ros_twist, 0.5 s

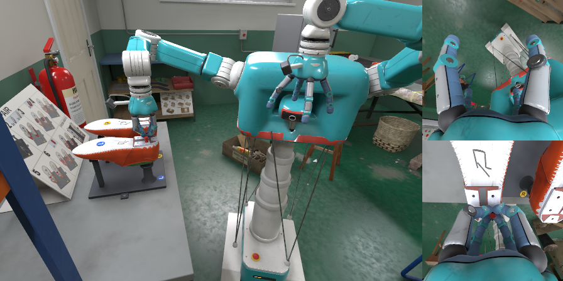R 321 -492 188, 1 -1 -100, -94 35 -1, 5, tips 0 -9 122, 9 0 122, 0 9 122, -9 0 122. L 350 -55 326, 0 0 -100, 0 -100 0, 126, tips 0 73 123, 73 0 123, 0 -73 123, -73 0 123. Base. Camera 911 -198 535, -85 -12 -51, -16 99 2

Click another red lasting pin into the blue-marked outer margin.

right_twist: {linear: {x: 0.000, y: -0.001, z: 0.005}, angular: {x: 0.00, y: 0.00, z: 0.00}}
right_gripper: {position: 0.000}
right_thumb: {thumb_x: 0.000, thumb_y: -0.011, thumb_z: 0.010}
right_index: {index_x: 0.020, index_y: 0.000, index_z: 0.015}
right_middle: {middle_x: 0.000, middle_y: 0.018, middle_z: 0.016}
right_ring: {ring_x: -0.017, ring_y: 0.000, ring_z: 0.013}
left_twist: {linear: {x: 0.000, y: 0.000, z: 0.000}, angular: {x: 0.00, y: 0.00, z: 0.00}}
left_gripper: {position: 0.126}
left_thumb: {thumb_x: 0.000, thumb_y: 0.000, thumb_z: 0.000}
left_index: {index_x: 0.000, index_y: 0.000, index_z: 0.000}
left_middle: {middle_x: 0.000, middle_y: 0.000, middle_z: 0.000}
left_ring: {ring_x: 0.000, ring_y: 0.000, ring_z: 0.000}
cmd_vel: {linear: {x: 0.000, y: 0.000}, angular: {z: 0.000}}
